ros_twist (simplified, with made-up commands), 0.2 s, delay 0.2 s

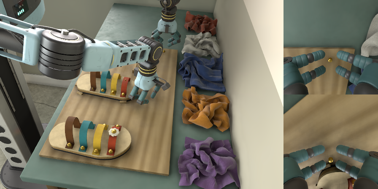R 516 -42 13, 0 0 -100, -50 -86 0, 20, tips 19 -18 109, 19 18 109, -19 18 109, -19 -18 109. L 562 309 33, 0 0 -100, 100 0 0, 20, tips 18 18 109, 19 -18 109, -19 -18 109, -19 18 109. Base. Camera 569 -697 663, -7 72 -69, 99 14 4

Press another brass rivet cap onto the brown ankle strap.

right_twist: {linear: {x: 0.000, y: 0.000, z: 0.000}, angular: {x: 0.00, y: 0.00, z: 0.00}}
right_gripper: {position: 0.020}
right_thumb: {thumb_x: 0.000, thumb_y: 0.000, thumb_z: 0.000}
right_index: {index_x: 0.000, index_y: 0.000, index_z: 0.000}
right_middle: {middle_x: 0.000, middle_y: 0.000, middle_z: 0.000}
right_ring: {ring_x: 0.000, ring_y: 0.000, ring_z: 0.000}
left_twist: {linear: {x: 0.000, y: 0.000, z: 0.000}, angular: {x: 0.00, y: 0.00, z: 0.00}}
left_gripper: {position: 0.021}
left_thumb: {thumb_x: 0.000, thumb_y: 0.000, thumb_z: 0.000}
left_index: {index_x: 0.000, index_y: 0.000, index_z: 0.000}
left_middle: {middle_x: 0.000, middle_y: 0.000, middle_z: 0.000}
left_ring: {ring_x: 0.000, ring_y: 0.000, ring_z: 0.000}
cmd_vel: {linear: {x: 0.000, y: 0.000}, angular: {z: 0.00}}
